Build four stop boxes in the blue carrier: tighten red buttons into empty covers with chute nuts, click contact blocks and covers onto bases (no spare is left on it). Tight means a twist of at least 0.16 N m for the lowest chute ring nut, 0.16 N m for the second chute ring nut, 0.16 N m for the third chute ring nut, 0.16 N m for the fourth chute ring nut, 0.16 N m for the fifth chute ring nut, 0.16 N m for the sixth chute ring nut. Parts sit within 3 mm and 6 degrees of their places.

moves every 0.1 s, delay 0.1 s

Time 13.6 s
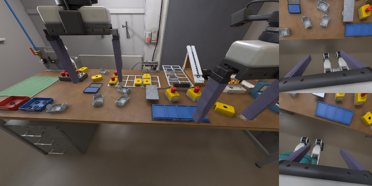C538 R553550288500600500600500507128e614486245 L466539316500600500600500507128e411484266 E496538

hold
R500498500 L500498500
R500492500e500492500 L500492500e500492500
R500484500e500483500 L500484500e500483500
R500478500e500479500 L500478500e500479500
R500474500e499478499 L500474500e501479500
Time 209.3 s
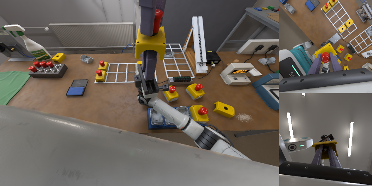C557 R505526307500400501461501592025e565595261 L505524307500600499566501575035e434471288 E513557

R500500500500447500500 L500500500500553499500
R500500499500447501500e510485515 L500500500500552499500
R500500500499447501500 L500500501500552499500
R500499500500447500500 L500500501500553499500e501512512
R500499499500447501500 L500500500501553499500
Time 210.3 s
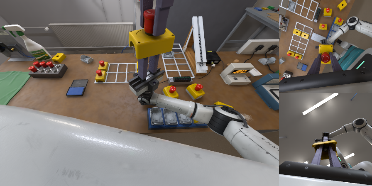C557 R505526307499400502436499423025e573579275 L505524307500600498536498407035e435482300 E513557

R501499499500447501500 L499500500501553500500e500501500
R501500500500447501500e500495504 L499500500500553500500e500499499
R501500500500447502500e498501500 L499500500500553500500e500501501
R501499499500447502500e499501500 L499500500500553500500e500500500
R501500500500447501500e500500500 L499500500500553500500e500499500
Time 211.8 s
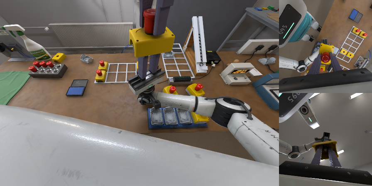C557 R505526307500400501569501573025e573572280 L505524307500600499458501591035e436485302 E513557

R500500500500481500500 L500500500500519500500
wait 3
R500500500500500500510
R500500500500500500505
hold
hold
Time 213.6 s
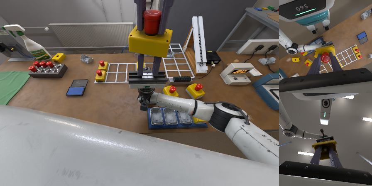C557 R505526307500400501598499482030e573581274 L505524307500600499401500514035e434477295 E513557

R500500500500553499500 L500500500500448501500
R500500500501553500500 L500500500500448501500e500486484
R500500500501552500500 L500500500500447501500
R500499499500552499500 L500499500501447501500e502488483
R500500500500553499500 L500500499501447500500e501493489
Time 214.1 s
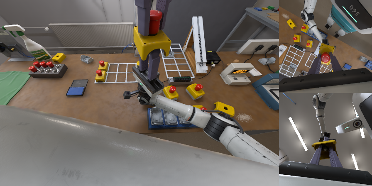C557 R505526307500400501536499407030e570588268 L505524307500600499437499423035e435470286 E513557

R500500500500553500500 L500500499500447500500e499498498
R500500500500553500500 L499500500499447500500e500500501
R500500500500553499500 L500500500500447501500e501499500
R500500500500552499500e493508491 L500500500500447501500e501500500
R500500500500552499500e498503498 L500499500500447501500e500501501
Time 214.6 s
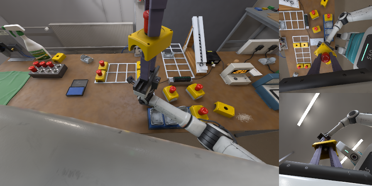C557 R505526307500400501439499421030e566595261 L505524307500600499533499406035e434469285 E513557

R500500500500553499500e500501500 L500500501500447500500e500501500
R500500500500553499500e499501499 L500500500500447500500e500499499
R500500500501553499500e499500499 L500500499500447500500e500499499
R500500500501553499500e500499501 L500500500500447501500e500500501
R500500500500553500500e500500500 L500500500500447501500e500501501
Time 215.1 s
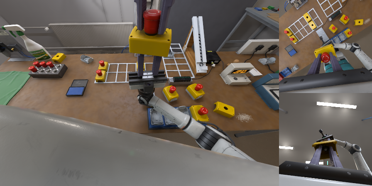C557 R505526307499400501401501511030e565595261 L505524307500600499598500480035e435469285 E513557

R500500500500552500500e499501499 L500500500500447500500e499502502
R500500500500552499500e500501499 L500500500500447500500e499501501
R500500500500553499500e501500500 L500500500500447500500e500500500
R500500500500553499500e500500500 L500500500500447500500e500500501
R500499500500553499500e498502498 L500499500500447501500
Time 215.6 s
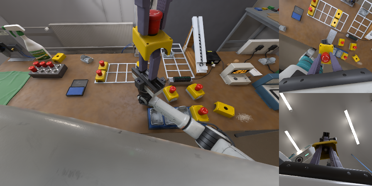C557 R505526307500400501457501590030e565595260 L505524307500600499568501573035e434469286 E513557

R500500500500541500500 L500499500500459500500
R501500499500519500500 L500500499500481500500
hold
hold
R500500501500500500485
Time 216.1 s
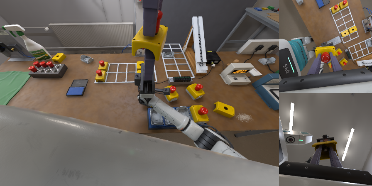C557 R505526307500400501503501600030e564597259 L505524307500600499527501596035e435467283 E513557

hold
hold
hold
hold
hold
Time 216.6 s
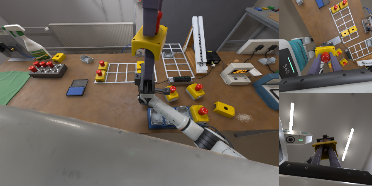C557 R505526307499400501503501600025e564597259 L505524307500600499527501596035e435467283 E513557

R500500500500487500500 L500500500500512500500
R500500500500465501500 L500500500500534500500
R500500500500452501500 L500500501500548499500
R500500500500448500500e512485516 L500500501500552499500
R500499499500447500500 L500500500500553499500
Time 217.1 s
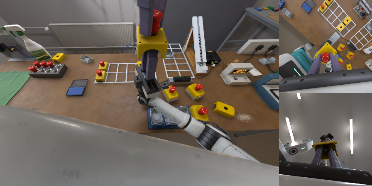C557 R505526307500400501450501587025e568592264 L505524307500600499573501568035e434472290 E513557

R500499499500447501500 L500500500500553499500e499513514
R500500500500447501500 L500500501500553499500
R500499500500447500500 L500500501500553499500
R500500499500447501500 L500500501500553499500e501512512
R500500499500447501500 L500500500501553500500
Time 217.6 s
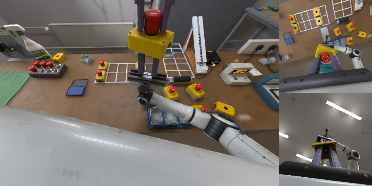C557 R505526307499400502400501503025e572585271 L505524307500600498596499472035e434480298 E513557

R500499499501447501500e503484513 L500500500501553500500e502508508
R501500499500447501500 L499500501500553500500e501504504
R500500499500447501500 L499500501500553500500e500500500
R501500499501447501500 L499500500500553500500e500501500
R501499499501447501500e500493505 L499500500501553500500e500499499
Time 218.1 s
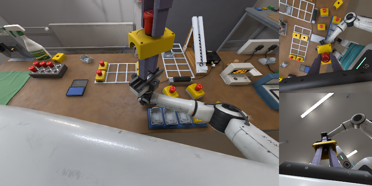C557 R505526307499400502445499416025e573577277 L505524307500600499527498404035e435483300 E513557

R501499500500447501500 L499500500500554500500e499497497
R501499499500446501500e499500500 L499500500500554500500e500499500
R501499499500446502500 L499500500500553500500e500500500
R501500500500447502500e499503499 L499501500500553500500e500500500
R501500500500447501500 L499500499500553500500e500501501
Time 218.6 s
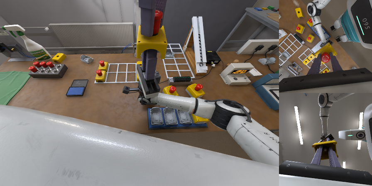C557 R505526307499400502544498410025e573576278 L505524307500600499431500427035e435482300 E513557

R501499499500447501500e500501499 L499500499500553500500e500500500
R501499500500447501500 L499500499500554500500e501501501
R501500500500446501500e499501499 L499501499500555500500e501500500
R500499499500446501500e499504498 L499501500500554500500e500497497
R500499499500446501500e499502499 L499500500500554500500e501499499
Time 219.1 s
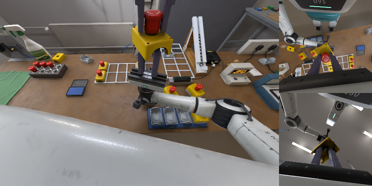C557 R505526307499400501599499490026e573576278 L505524307501600499402501521035e435482300 E513557

R500499500500446501500 L499500499500554500500e501500500
R500500501500458501500 L500501500500542500500
R500499500500480500500 L500501499500520500500e501501501
L500500499500505500500
R500499499500499500500 L500500499
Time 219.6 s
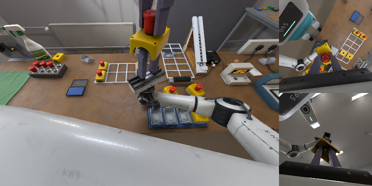C557 R505526307500400501584500555025e573574279 L505524307500600499437501577035e435483300 E513557

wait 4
R500499500
hold
hold
R500499500500477500500 L500501500500523500500
R500499500500458500500 L500501500500543500500e504510509
R500499500500469500500 L500501500500531500500
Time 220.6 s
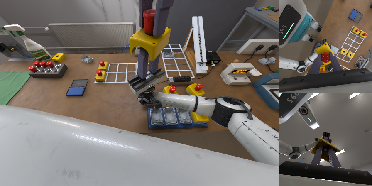C557 R505526307500400501569500572027e573572281 L505524307500600499456501590035e436485302 E513557

L500501500500511500500
R499499500500498500500
R499499500
hold
R500499499500499500510
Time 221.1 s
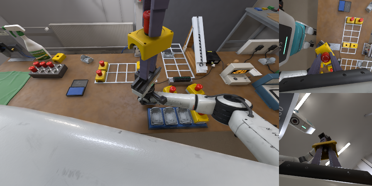C557 R505526307500400501555501584025e573571281 L505524307500600499473501596035e436486303 E513557

R500499500500499500506
hold
hold
hold
hold
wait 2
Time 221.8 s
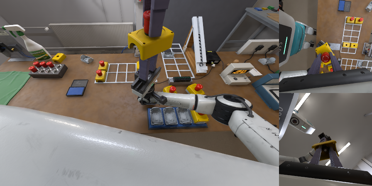C557 R505526307500400501554501584031e572571281 L505524307500600499474501597035e436486303 E513557

L500490500500491500500
L500479500500481500500
L498475500500478500500
R500501499 L493477502501477500500e498486487
L476486506501475500500e480491490
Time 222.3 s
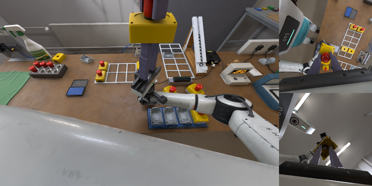C557 R505526307500400501554501584031e573571281 L503515307500600499445501583035e437480298 E513557

L459495509500473500500e462494489
L448500511500471500500e453495486
R501499503499501500515 L446501511500470501500e454500486
R509496517494504501500 L449508512500471501500e457507489
R517494534488507503500 L452517513500473501500e459513492
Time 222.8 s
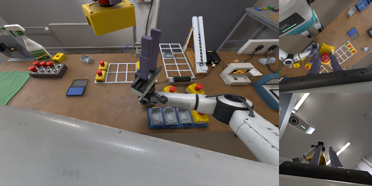C557 R507525310501400505556504582031e574571281 L477515313501600499409501542035e413480292 E513557

R523493547484510504500 L460530513499476501500e463517495
R526493553481511505500 L470542512499479501500e468520498
R528494555480511505500 L481549511500480501500e475521500
R529497555479510504500 L489551509501479501500e481520501
R529501555478509504500 L493553508500478500500e486518503
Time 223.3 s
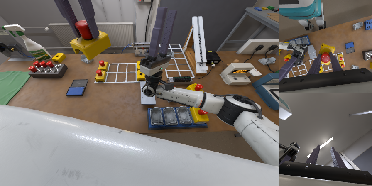C557 R521521338513408537569535563046e579571279 L462538319500600499400500499035e396491291 E513557

R529505555477508505500 L496554508500478500500e488517504
R529511555476506505500 L496554508501478500500e492516505
R529516554476504506500 L497554508501478500500e494516505
R528521553476503507500 L498553508500478500500e496516506
R528526551475501508500 L500553507500478500500e500515509
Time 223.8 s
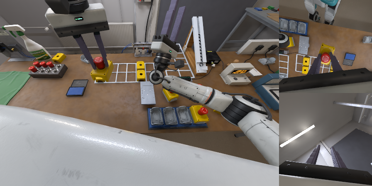C557 R537528369527434570570564533046e581570279 L460569324500600499410499457035e392500294 E513557

R527531548474500510500 L507552506501478500500e507512513
R526535544474499511500 L515550503501479500500e515510517
R524540539475498513500 L518541501500483500500e518508517
R523544533476499515500 L517530500500488500500e518506515
R520546526476499516500 L510515500501493500500
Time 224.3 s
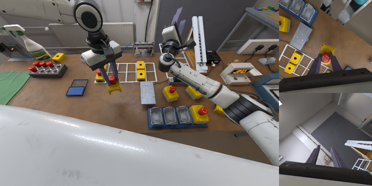C557 R551548392536480591552585498046e582569279 L467594325499600499430498429035e399506302 E513557

R517547520476499517500 L503504500
R514548514477500518500e498497503 L500499500500500499500
R512549508477501518500e498495504
R511548502476501515500e498495503
R509547496475500513500e498495503
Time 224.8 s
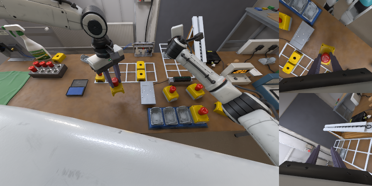C557 R559575399534533588523588458046e581568280 L468595325500600499431499427035e400506302 E513557

R506546490475500511500e497494504
R504545485474499509500e497493505
R502541480473499508500e495491506
R501537475473499509500
R499532470474499509500
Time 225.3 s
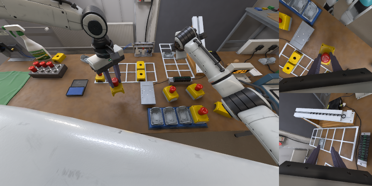C557 R561598389523576560510560420046e578564283 L468595325500600499431499427035e400506303 E513557

R498529466474498509500
R496523464474498509500
R496518462473499509500 L500500500
R495513459473499509500
R494510460476498509500
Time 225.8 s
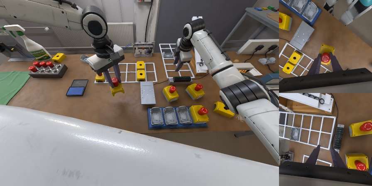C557 R559611369507599515506515401046e574558287 L468595325500600499431499427035e400506303 E513557

R497515472484499506500
R499521486491500503500
R500516495
R500505499
hold
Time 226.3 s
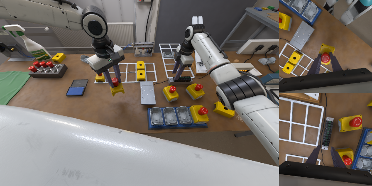C557 R558618360500600499507499400046e571557288 L468595325500600499431499427035e400506303 E513557

hold
hold
hold
R500500501
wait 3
R500504500501501500500
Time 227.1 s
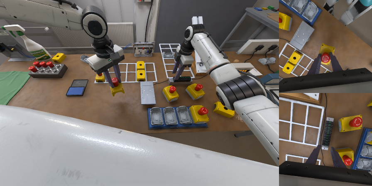C557 R558618361500600499507499400046e571557288 L468595325500600499431499427035e400506303 E513557

R500509500501502500500
R500514500
R500516500
R500515500
R500510500
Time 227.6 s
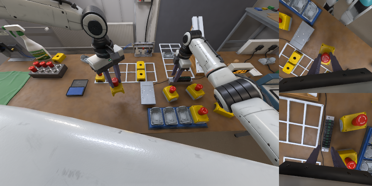C557 R558625361500600500505500400046e570560287 L468595325500600499431499427035e400506303 E513557

R500505500
hold
hold
R500499500500500500479
hold
R500500501
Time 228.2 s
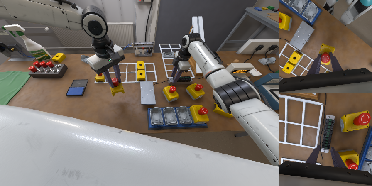C557 R558626361500600500505500400040e570561287 L468595325500600499431499427035e400506303 E513557

hold
R500500500
hold
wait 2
R500490500
R500479500
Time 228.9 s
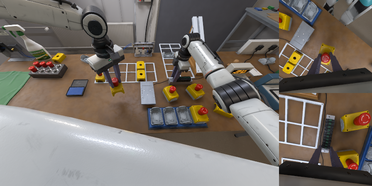C557 R558626361500600500505500400035e570560287 L468595325500600499431499427035e400506303 E513557

R500474499
R500476496e509494500
R500481485e518506493
R501486472
R501490459e532524478
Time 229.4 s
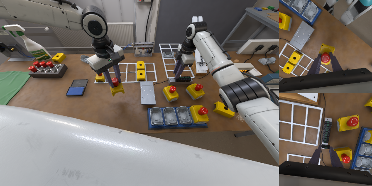C557 R559613356501600501505501400035e579563284 L468595325500600499431499427035e400506302 E513557

R501493450499501501500e539518475
R501496446e542510473
R501498445e541502474
R501501445497500500500e540496474
R501503445e538490474
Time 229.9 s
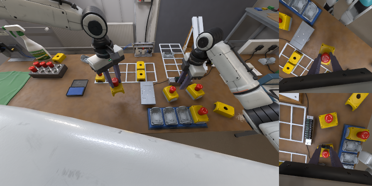C557 R559610329501600502505502400035e601568269 L468595325500600499431499427035e400506303 E513557

R500505446e537486473
R500507447e534483472
R500511451e527488473
R500515458e519497475
R500521474498501501500e510504482
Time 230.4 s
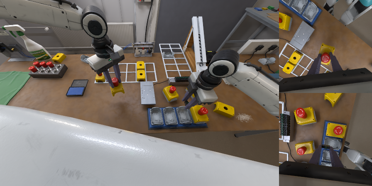C557 R560614301501600500505500400035e618562254 L468595325500600499431499427035e400506303 E513557

R500523491
R500515498
hold
hold
hold
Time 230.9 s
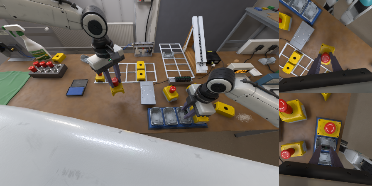C557 R560621296500600499504499400035e619564251 L468595325500600499431499427035e400506303 E513557

R501508501501500500500
R501515501
R501514500501500500500
R500510500
R500509501
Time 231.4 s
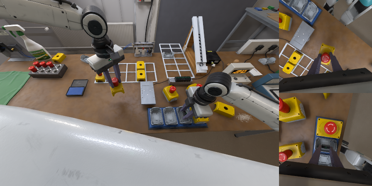C557 R560626296500600500504500400035e618566249 L468595325500600499431499427035e400506303 E513557

R500509500
R500505500
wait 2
R500503500
R500506500
R500508500
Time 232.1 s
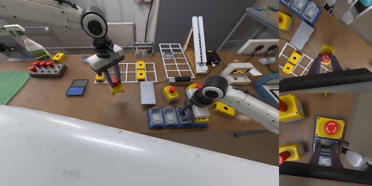C557 R560629296501600500504500400035e618567249 L468595325500600499431499427035e400506303 E513557

R500510500
R500510500
R500509500
R500505500
R500501500
R500498500
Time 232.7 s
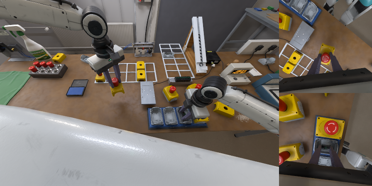C557 R560630296501600500504500400035e618567249 L468595325500600499431499427035e400506303 E513557

R500496500
hold
hold
hold
R500501500
R500503500500500500510
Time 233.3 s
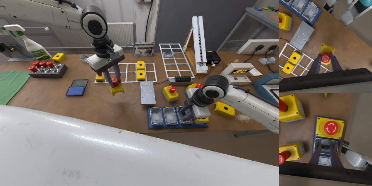C557 R560629296500600500504500400035e618566249 L468595325500600499431499427035e400506303 E513557

R500502500500500500508
hold
hold
hold
hold
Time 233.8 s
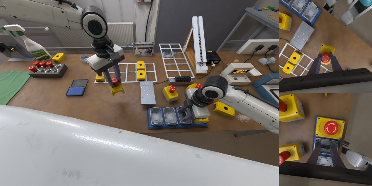C557 R560629296500600500504500400043e618567249 L468595325500600499431499427035e400506303 E513557

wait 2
R500489500
R500478500
R500474500
R500473499
R500469500
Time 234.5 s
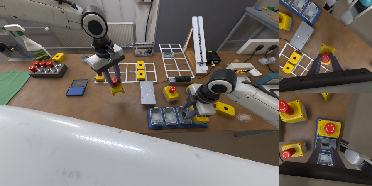C557 R560618296500600500504500400043e619563251 L468595325500600499431499427035e400506303 E513557

R500466500e502484509
R500468500e504479509
R500473500e504479508
R500485500e502488505
hold
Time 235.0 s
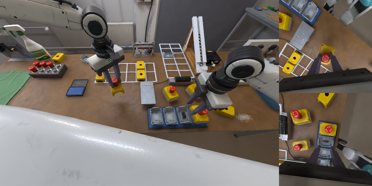C557 R560603296500600500504500400043e620554255 L468595325500600499431499427035e400506303 E513557

R500500500
hold
B500500499
B500500490
B500500474
L501500500 B500500458
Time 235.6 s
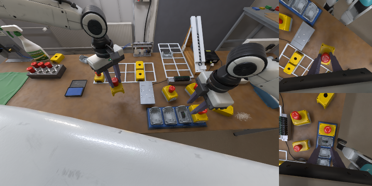C557 R560603296501600500504500400043e620554255 L468595325500600499431499427035e400506302 E513557

L502500500 B500500446
R501500499 B500500439
B500500440
B500500447
B500500459
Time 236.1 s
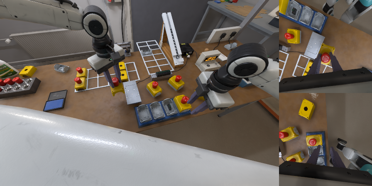C557 R560603296500600500504500400043e620554255 L468595325500600499431499427035e400506303 E513557

B500500476
R499500501
L498500500
hold
hold
